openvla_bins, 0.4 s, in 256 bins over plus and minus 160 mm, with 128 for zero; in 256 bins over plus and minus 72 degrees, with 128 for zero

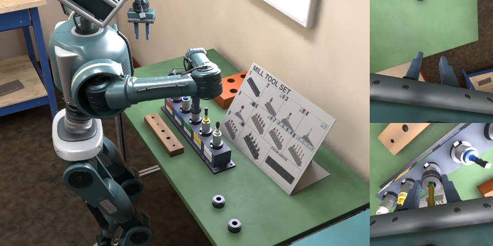R 40 -64 1798, 0 79 61, -9 -61 79, 41. L -184 -379 2102, -1 79 61, -100 -6 7, 34. Base. Camera 2014, 0 -79 -61

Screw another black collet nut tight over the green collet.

128 127 128 128 191 177 69 128 128 128 128 128 128 78 128 128 128
